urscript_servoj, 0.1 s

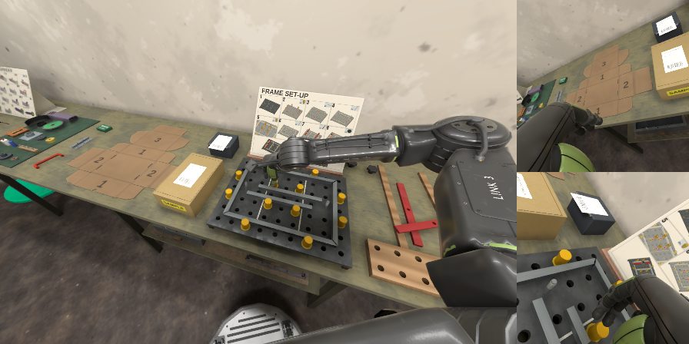R joints 97 42 -107 115 51 -65 79, 502 -128 941, 2 -2 -100, 99 11 2, 24, tips 15 27 124, 24 66 125, 6 67 125, -10 40 66, -21 39 60. L joints 74 108 -34 120 104 -86 20, 303 432 1179, 0 0 -100, -100 0 0, 96, tips 15 12 123, 21 -106 124, 4 -106 125, -13 -107 122, -28 -104 102. Torso joints 419. Base. Head -10 45. Camera 101 -13 1390, 70 -12 -71, -18 -98 0
servoj([1.6987, 0.7316, -1.8735, 2.0009, 0.8905, -1.1386, 1.3734]) # right
rq_move(191) # right
set_thumb([0.015, 0.027, 0.124]) # right
set_index([0.024, 0.066, 0.125]) # right
set_middle([0.006, 0.067, 0.125]) # right
set_ring([-0.010, 0.040, 0.066]) # right
set_little([-0.021, 0.039, 0.060]) # right
servoj([1.2869, 1.8784, -0.5987, 2.1001, 1.8143, -1.5030, 0.3412]) # left
rq_move(0) # left
set_thumb([0.015, 0.012, 0.123]) # left
set_index([0.021, -0.106, 0.124]) # left
set_middle([0.004, -0.106, 0.125]) # left
set_ring([-0.013, -0.107, 0.122]) # left
set_little([-0.028, -0.104, 0.102]) # left
set_torso([0.419])
set_base([0.000, 0.000, 0.0000])
set_head([-0.1762, 0.7841])

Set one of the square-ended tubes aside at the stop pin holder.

servoj([1.6916, 0.7518, -1.8612, 2.0259, 0.8824, -1.2487, 1.5039]) # right
set_middle([0.006, 0.066, 0.126]) # right
set_little([-0.021, 0.039, 0.059]) # right
set_base([0.000, 0.000, -0.0001])
set_head([-0.1751, 0.7843])
